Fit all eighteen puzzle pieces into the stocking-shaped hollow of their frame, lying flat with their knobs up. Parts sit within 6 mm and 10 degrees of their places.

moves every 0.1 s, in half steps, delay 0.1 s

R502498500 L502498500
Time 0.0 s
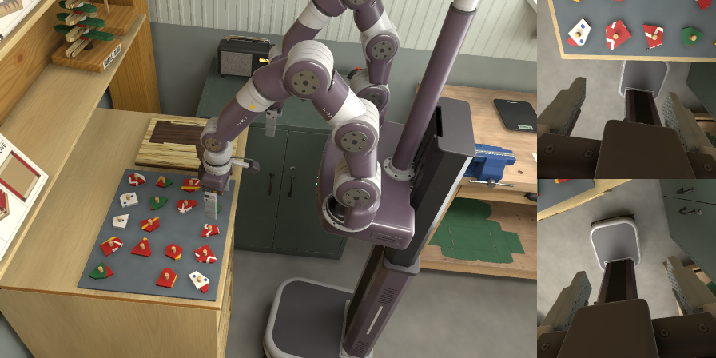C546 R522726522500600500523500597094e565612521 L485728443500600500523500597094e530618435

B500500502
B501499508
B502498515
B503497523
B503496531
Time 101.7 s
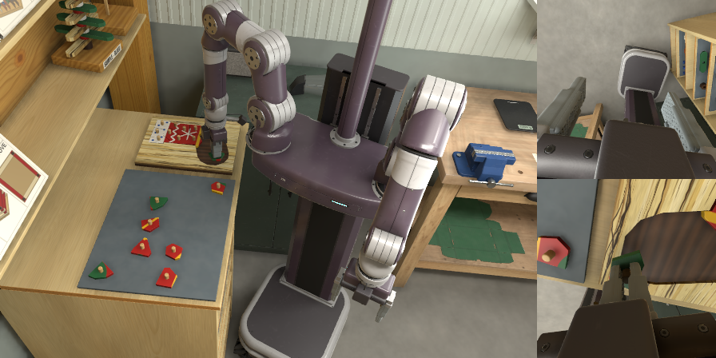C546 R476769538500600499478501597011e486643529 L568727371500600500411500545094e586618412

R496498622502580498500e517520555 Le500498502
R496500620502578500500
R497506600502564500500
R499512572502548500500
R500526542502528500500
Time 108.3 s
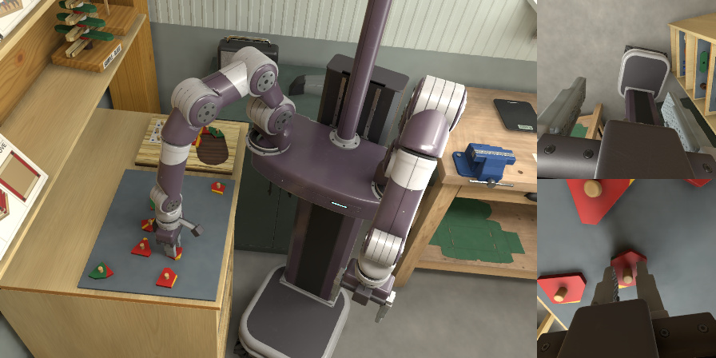C546 R454780438500600500520500598025e473656455 L568728371500600500411500545094e586617412

hold
R502498500
hold
hold
hold
R502478502
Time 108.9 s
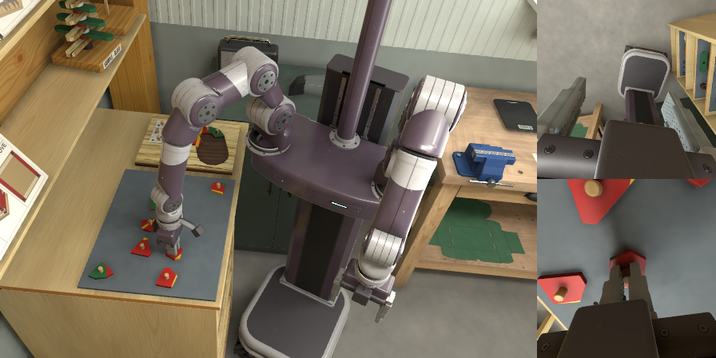C546 R454780438500600500520500598011e473656455 L568728371500600500411500545094e586617412

R502456508500502500500
R505450528500514498500
R507456554500530498500
R510472589500550500500
R513488617502566500500
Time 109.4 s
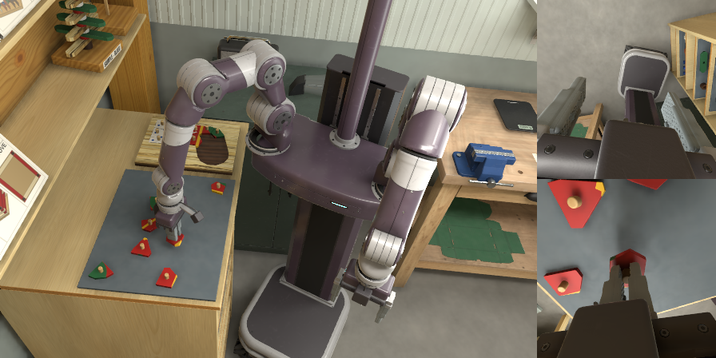C546 R455769450500600499541501591011e476645464 L568728371500600500411500545094e586617412

R514496629502574498500
R516500631502576498500
R516500631502576500500
R516500631504576500500
R518500631504574500500
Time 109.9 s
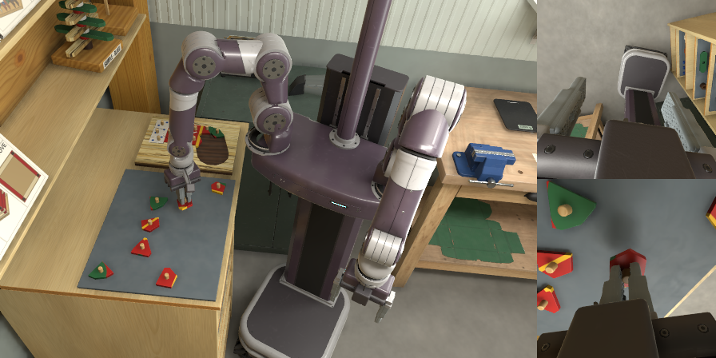C546 R458768484500600499591501542011e474642487 L568728371500600500411500545094e586617412

R516500631502574500500e512502591 Le500498500
R514498633502576500500e520504593
R516498635502576498500e518504591
R518500633502576498500e518508587
R516500631504574498500e524510579 Le500500502
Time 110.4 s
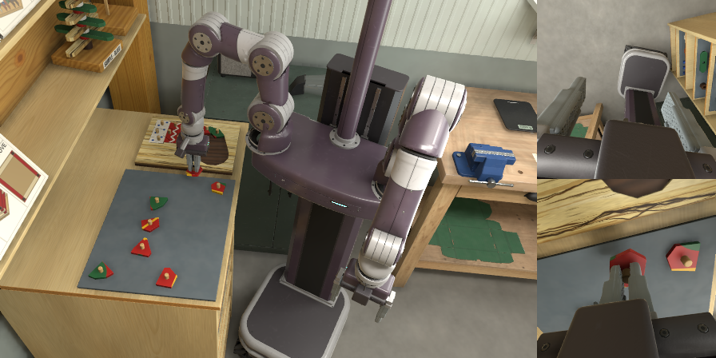C546 R461768519500600498596500474011e478643512 L568728371500600500411500545094e586617412

R516500631504574498500
R516498631504574498500
R516498633502576500500
R514500629502574500500
R511506603502560498500
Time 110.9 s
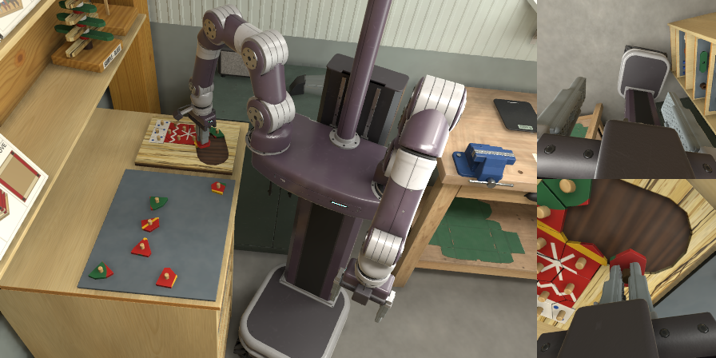C546 R464769554499600498557499418011e484647531 L568727371500600500411500545094e586617412

R509514574504544498500
R506528544504524500500
R503536522502512500500
R502524508502506500500
hold
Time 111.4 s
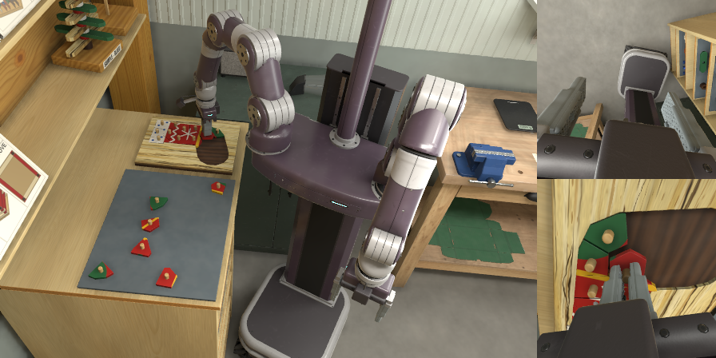C546 R465776565500600500536500407011e484655539 L568727371500600500411500545094e586617412

hold
hold
R504500498
R506502498
R504504498
R502502500
